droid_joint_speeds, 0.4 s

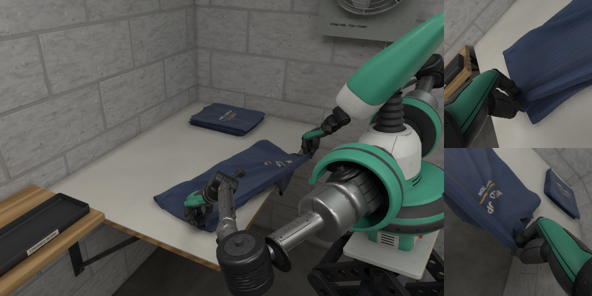R joints 16 116 -34 131 59 -25 54, 411 -353 843, -4 1 -100, 99 10 -3, 0, tips 16 41 125, 22 52 126, 2 56 129, -13 47 121, -27 49 110. L joints 62 75 -67 125 44 -61 59, 489 242 837, 0 -4 -100, -100 1 0, 0, tips 17 -40 124, 21 -55 126, 5 -53 125, -13 -47 122, -28 -49 109. Torso joints 208. Base. Camera -108 897 1563, 55 -69 -47, -78 -63 1

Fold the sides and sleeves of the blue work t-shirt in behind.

[-0.03, 0.05, -0.01, 0.01, -0.06, 0.05, 0.07, 1.00, 0.000, 0.000, 0.000, 0.000, 0.000, 0.000, 0.000, 0.000, 0.000, 0.000, 0.000, 0.000, 0.000, 0.000, 0.000, -0.01, 0.01, 0.00, 0.02, -0.01, 0.00, 0.01, 1.00, 0.000, 0.000, 0.000, 0.000, 0.000, 0.000, 0.000, 0.000, 0.000, 0.000, 0.000, 0.000, 0.000, 0.000, 0.000, 0.001, 0.000, 0.000, 0.000]
